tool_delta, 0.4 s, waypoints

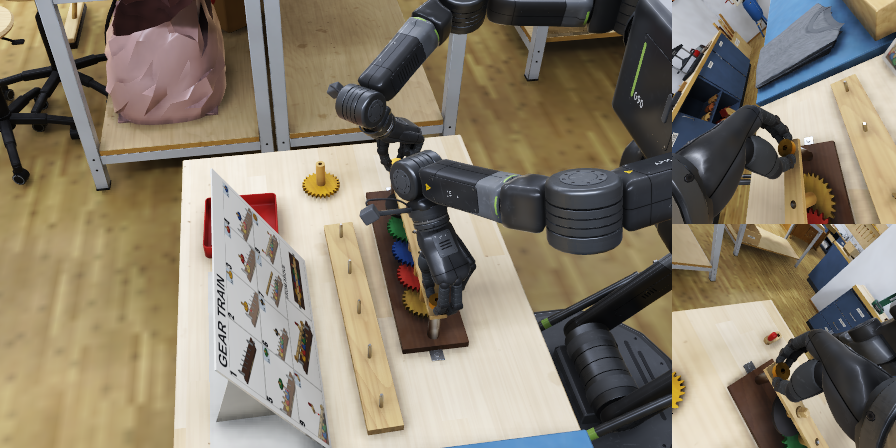R 107 972 1176, 1 100 0, 79 -1 61, 20, tips 15 30 124, 24 64 125, 6 66 126, -10 43 56, -22 42 51. L 155 973 808, 0 100 1, -46 0 89, 21, tips 15 -28 124, 24 -63 125, 7 -65 126, -10 -43 56, -22 -42 51. Base. Camera 1084, -1 70 72, 100 2 0

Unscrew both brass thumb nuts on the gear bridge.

R499500499500501504504t500498500i500502500m500502500r499499500l500500500 L499499500500500503504t500501500i500498500m500497500r500500500l501500500 B500500500
